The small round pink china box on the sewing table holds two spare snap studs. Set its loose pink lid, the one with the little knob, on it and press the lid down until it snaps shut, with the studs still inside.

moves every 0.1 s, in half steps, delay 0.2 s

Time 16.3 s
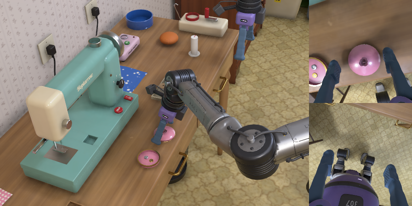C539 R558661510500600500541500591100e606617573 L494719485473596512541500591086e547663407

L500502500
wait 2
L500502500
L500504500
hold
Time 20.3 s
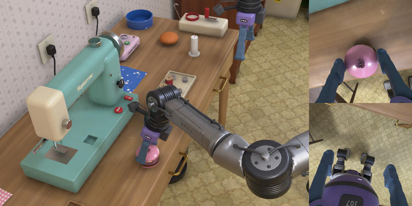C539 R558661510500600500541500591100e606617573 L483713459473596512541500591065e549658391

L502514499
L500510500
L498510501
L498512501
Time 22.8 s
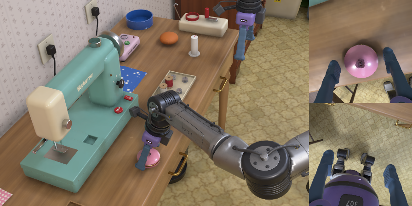C539 R558661510500600500541500591100e606617573 L483717459473596512541500591086e549659391

L519430494
L529430491
L538436488
L536450488
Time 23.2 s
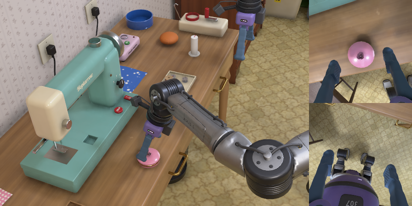C539 R558661510500600500541500591100e606617573 L486704458473595512541500591086e550654387

L530468490
L518484496
hold
L500500500
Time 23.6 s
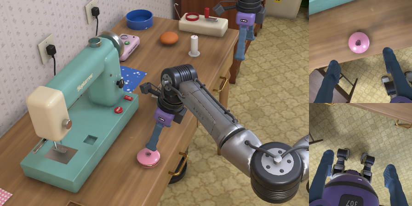C539 R558661510500600500541500591100e606617573 L493694456473595512541500591086e551652382

hold
hold
hold
hold
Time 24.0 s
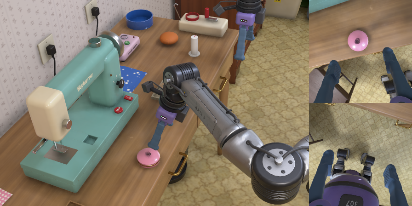C539 R558661510500600500541500591100e606617573 L494694456473596512541500591086e551652382

hold
hold
hold
hold
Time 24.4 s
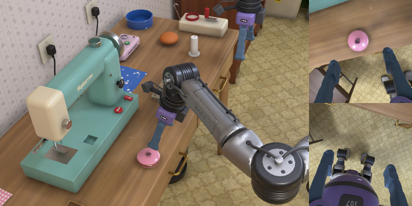C539 R558661510500600500541500591100e606617573 L494694456473596512541500591086e551652382

done
